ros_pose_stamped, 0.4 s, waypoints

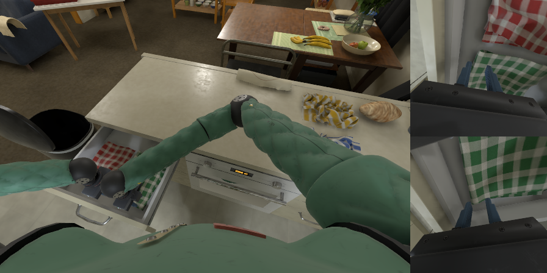R 314 295 835, 1 0 -100, 95 -30 1, 31. L 353 416 846, 0 0 -100, 95 -30 -1, 32. Base. Head 0 55. Camera 128 5 1580, 57 0 -82, 0 -100 0
right_pose: {position: {x: 0.3144, y: 0.2947, z: 0.8351}, orientation: {x: 0.806, y: 0.592, z: 0.003, w: 0.001}}
right_gripper: {position: 0.0310}
left_pose: {position: {x: 0.3533, y: 0.4158, z: 0.8463}, orientation: {x: -0.805, y: -0.593, z: 0.001, w: 0.003}}
left_gripper: {position: 0.0316}
base: {forward: 0.0000, left: 0.0000, turn_left: 0.000}
head: {pan: -0.002, tilt: 0.959}

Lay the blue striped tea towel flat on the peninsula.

right_pose: {position: {x: 0.3326, y: 0.2800, z: 0.9000}, orientation: {x: 0.806, y: 0.591, z: 0.002, w: 0.001}}
right_gripper: {position: 0.0414}
left_pose: {position: {x: 0.3752, y: 0.4096, z: 0.9110}, orientation: {x: -0.806, y: -0.592, z: 0.002, w: 0.001}}
left_gripper: {position: 0.0406}
base: {forward: 0.0000, left: -0.0001, turn_left: 0.000}
